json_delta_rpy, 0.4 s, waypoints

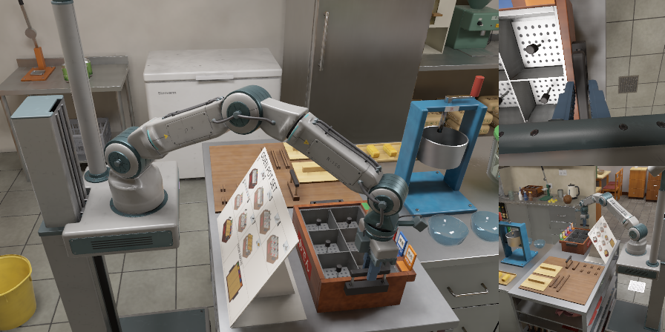R 619 -362 147, 0 0 -100, -1 -100 0, 18. Base. Camera 228 -1004 859, 13 84 -52, 99 -15 1

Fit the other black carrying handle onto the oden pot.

{"arm": {"position": {"x": 0.2, "y": -0.1, "z": 2.6}, "rotation": {"roll": 0.0, "pitch": -0.1, "yaw": 0.0}, "grip": 0.38}}
